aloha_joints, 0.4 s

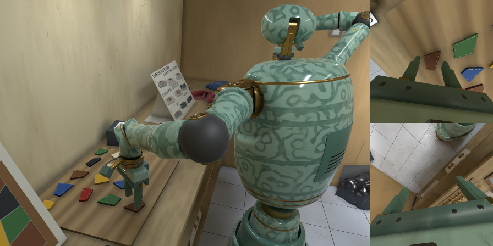R joints 29 135 -3 129 164 -95 53, 307 -362 311, 0 0 -100, 0 100 0, 110. L joints 88 126 -101 130 105 -83 -64, 195 518 52, 0 1 -100, 100 -6 0, 50. Torso joints 278. Base. Camera -384 827 585, 69 -60 -40, -64 -77 4
[1.540, 2.195, -1.763, 2.268, 1.840, -1.448, -1.121, 0.45, 0.508, 2.357, -0.057, 2.244, 2.865, -1.650, 0.926, 1.00, 0.278, 0.000, 0.000, 0.000]

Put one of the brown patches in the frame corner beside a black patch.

[1.541, 2.195, -1.768, 2.263, 1.836, -1.443, -1.137, 0.45, 0.508, 2.357, -0.057, 2.244, 2.865, -1.650, 0.926, 1.00, 0.278, 0.000, 0.000, 0.000]
